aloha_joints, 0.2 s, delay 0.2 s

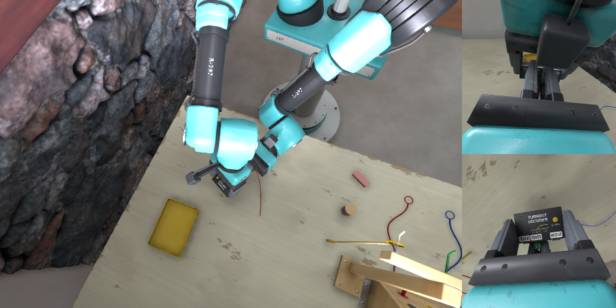R joints -13 60 57 145 -53 48, 803 -16 123, 33 -7 -94, -33 -94 -4, 69. L joints -18 58 104 -3 -70 159, 769 2 128, 94 -34 10, -34 -94 -5, 9. Camera 899 122 772, -25 -24 -94, -51 86 -8
[-0.308, 1.012, 1.806, -0.055, -1.223, 2.782, 0.10, -0.236, 1.042, 1.000, 2.535, -0.932, 0.845, 0.74]

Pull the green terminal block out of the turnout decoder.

[-0.312, 0.989, 1.851, -0.051, -1.245, 2.780, 0.00, -0.236, 1.042, 0.999, 2.535, -0.933, 0.846, 0.59]
